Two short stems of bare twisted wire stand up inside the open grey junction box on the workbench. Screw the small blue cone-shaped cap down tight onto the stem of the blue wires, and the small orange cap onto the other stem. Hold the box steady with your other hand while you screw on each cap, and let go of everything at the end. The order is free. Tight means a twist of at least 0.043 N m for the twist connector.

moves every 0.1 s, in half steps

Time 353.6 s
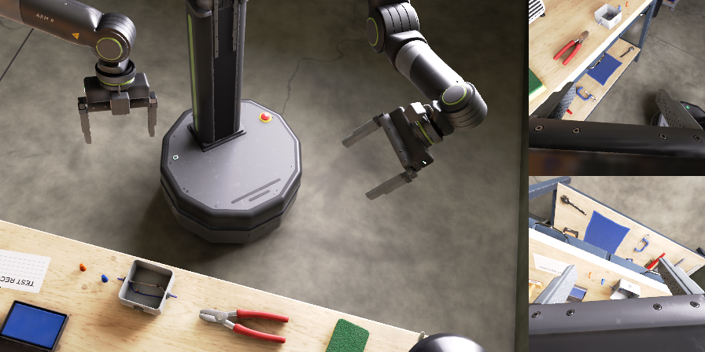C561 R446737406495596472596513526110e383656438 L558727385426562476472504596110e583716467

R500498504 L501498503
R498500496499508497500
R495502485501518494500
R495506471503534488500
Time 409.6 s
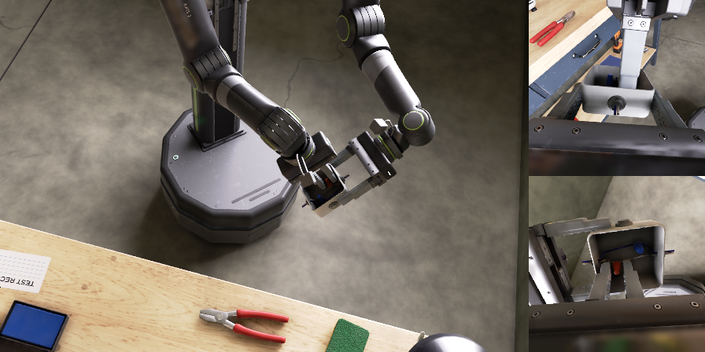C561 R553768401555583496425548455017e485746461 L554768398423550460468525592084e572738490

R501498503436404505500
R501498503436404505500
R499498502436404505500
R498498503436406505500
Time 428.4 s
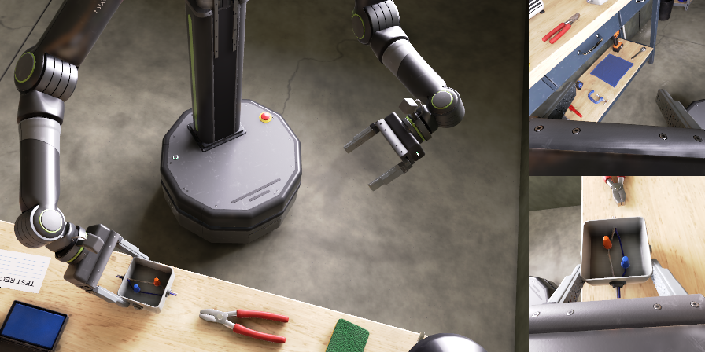C561 R456771344569569479471499404085e412716427 L568759405423550460469525592109e582739494

R501522506
R500512504
hold
hold
R501500503500500500521
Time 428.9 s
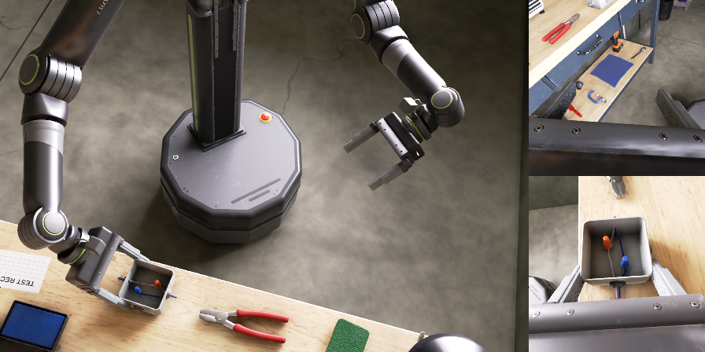C561 R456774344569569478471499404085e413717427 L568759405423550460469525592109e582739494

hold
hold
hold
hold
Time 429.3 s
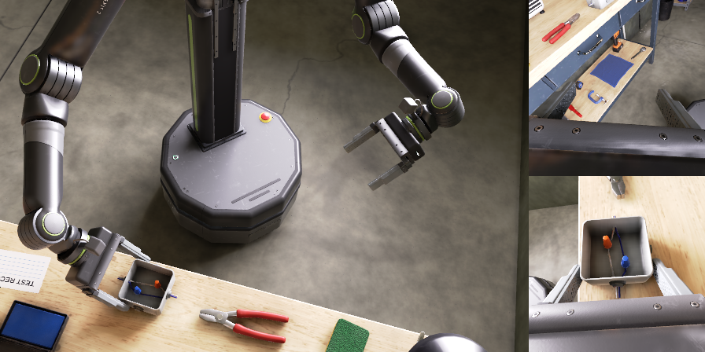C561 R456774344569569478471499404100e413718427 L568759405423550460469525592109e582739494

hold
R501494503
R496486507
R490474508
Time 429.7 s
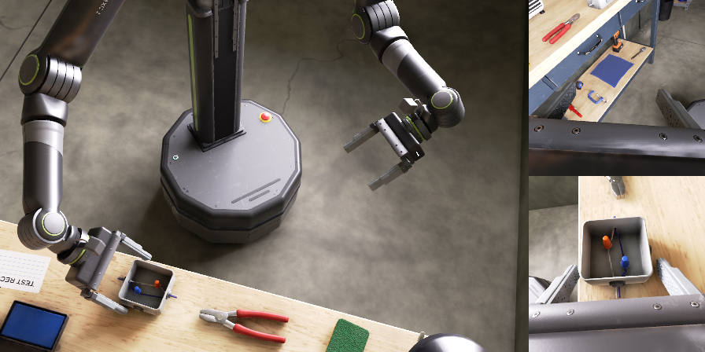C561 R456773344569569478471499404106e413717427 L568759405423550460469525592109e582739494

R480460509
R471448513
R464436516
R460428515
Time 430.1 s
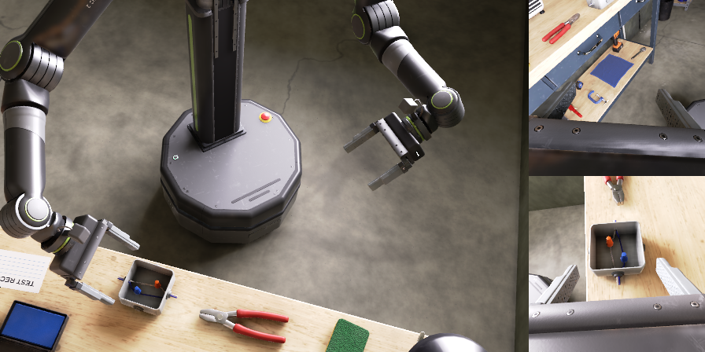C561 R449763346568570478470499404106e404710430 L568759405423550460469525592109e582739494

R456424518
R456428518
R468444513 L501498503
R480464509
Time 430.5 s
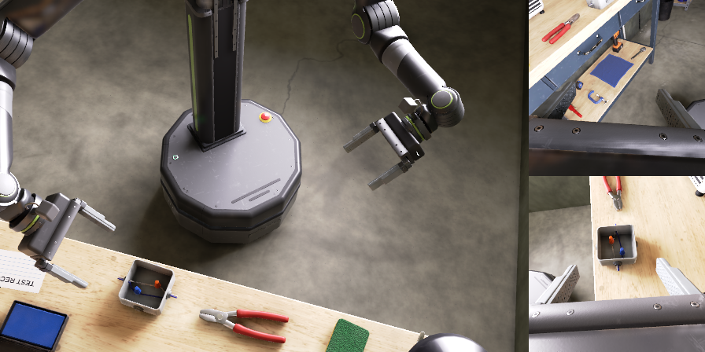C561 R440748348568570478470499404106e394698433 L568759405423550460469525592109e582739494

R491482506
hold
hold
hold
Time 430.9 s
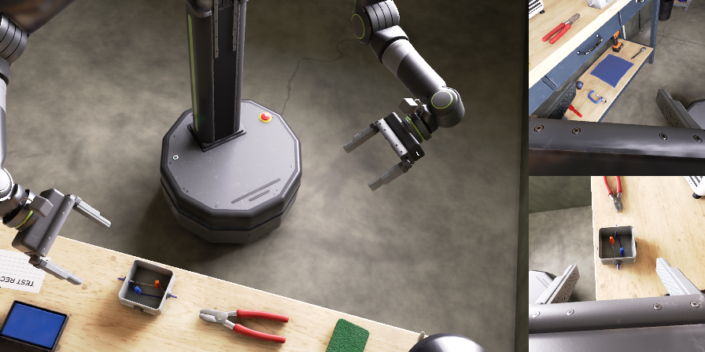C561 R439746349569569478471499404106e392696433 L568759405423550460469525592109e582739494

hold
hold
hold
hold
